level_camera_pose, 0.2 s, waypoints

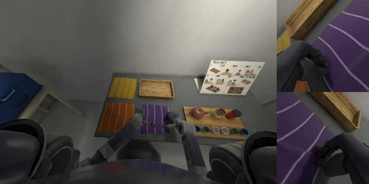R 233 725 223, 0 100 0, -7 0 100, 0, tips 17 46 121, 23 58 125, 6 55 123, -10 43 56, -22 42 51. L 29 725 249, 0 100 0, -31 1 -95, 0, tips 15 -43 125, 23 -56 126, 6 -54 126, -10 -40 66, -21 -39 60. Base. Head 3 56. Camera 740, 0 83 56, 100 0 0
R558681306500600500493500600000t500500500i500500500m500500500r500500500l500500500 L507681312500600500469501405000t500500500i500500500m500500500r500500500l500500500 B500500500 E500500

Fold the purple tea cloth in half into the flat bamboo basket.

R558682306500600500493500600000t501516492i498487495m500492496 L507682312500600500469500405000t500495500i500506500m500505500
